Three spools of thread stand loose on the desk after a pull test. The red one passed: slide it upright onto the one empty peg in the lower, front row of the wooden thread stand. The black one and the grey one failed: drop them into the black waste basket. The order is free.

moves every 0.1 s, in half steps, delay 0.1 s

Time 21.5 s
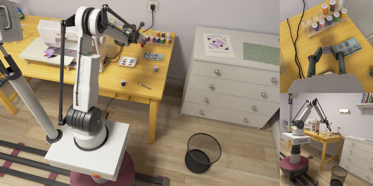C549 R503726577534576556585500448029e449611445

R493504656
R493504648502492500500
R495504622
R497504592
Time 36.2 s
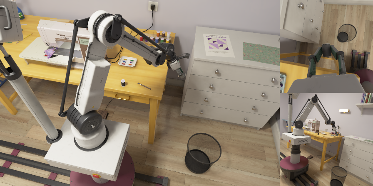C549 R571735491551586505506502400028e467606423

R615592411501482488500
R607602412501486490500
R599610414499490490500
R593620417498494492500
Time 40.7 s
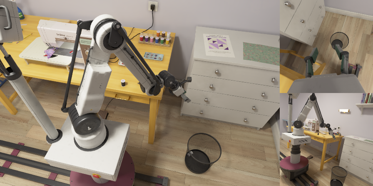C549 R569742454560579515525500403062e467603409

R357436546498504502500
R349458549498506502500
R343480551498508502500
R343494551498510500500
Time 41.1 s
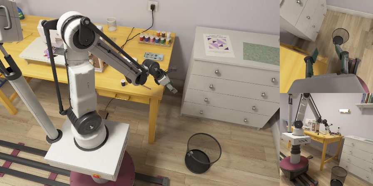C549 R546730462559580513523499403062e444596400

R341502551498510500500
R341506553498510498500
R341506551498508496500
R341508553500508492500
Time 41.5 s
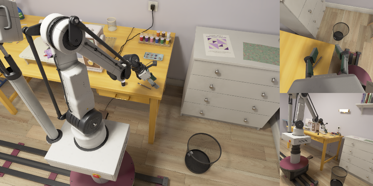C549 R520729470560579509518497402062e435595396

R341508553503506490500
R341508553505504490500
R345506553505502488500
R353506550507500488500
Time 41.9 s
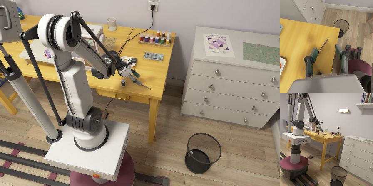C549 R493730478565575507514497401062e433595398

R377506543507500490500
R408504533506498492500
R445504521
hold
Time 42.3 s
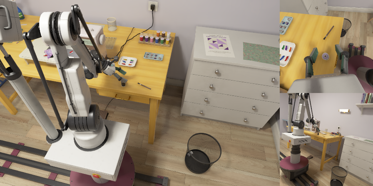C549 R472731485570570509513500401062e430596406

hold
hold
hold
hold
R502516502
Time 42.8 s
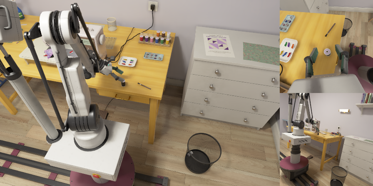C549 R469731486571570510514501401062e429596407

R506534502
R508550504
R508554502
R506550502
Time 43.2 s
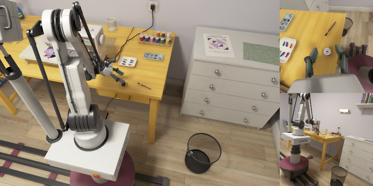C549 R469735487571570510514501401062e429597414

R506542502
R504528500
R502514500
hold
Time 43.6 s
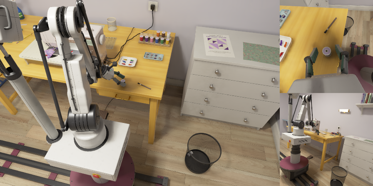C549 R470743487571570511514501401062e429601425

R500500500498500500460
R500500500500500500460
R500500500500500500460
hold
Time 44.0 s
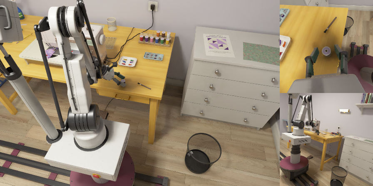C549 R470743487571570510514500401051e429601426

hold
hold
hold
hold
